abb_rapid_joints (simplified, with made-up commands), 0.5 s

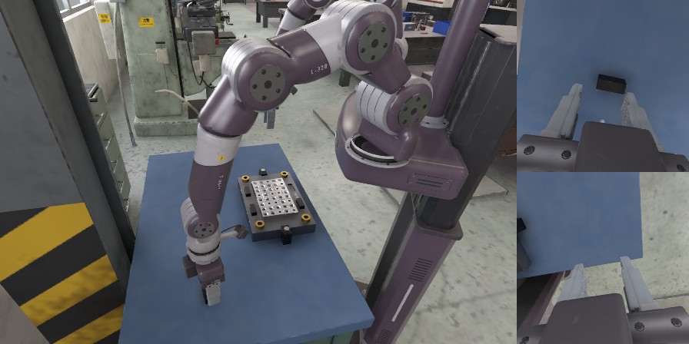R joints 9 17 62 74 0 27 -40, 420 -248 149, 0 0 -100, 51 -86 0, 45. L joints 38 44 49 71 0 16 4, 357 420 46, 0 0 -100, 68 -73 0, 53. Torso joints 828. Base. Camera 138 762 649, 25 -78 -58, -95 -31 2
T_ROB_R: MoveAbsJ [9.5,17.3,61.7,74.3,-0.1,26.6,-39.7], v10, fine, tool0;
T_ROB_R: g_MoveTo 45.1;
T_ROB_L: MoveAbsJ [38.0,44.1,49.3,70.6,0.2,16.0,4.5], v10, fine, tool0;
T_ROB_L: g_MoveTo 53.1;
Set_torso [828.2];
Set_base [0.0,0.0,0.0];

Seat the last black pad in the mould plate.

T_ROB_L: MoveAbsJ [36.9,47.7,47.7,67.4,1.7,17.3,2.4], v40, fine, tool0;
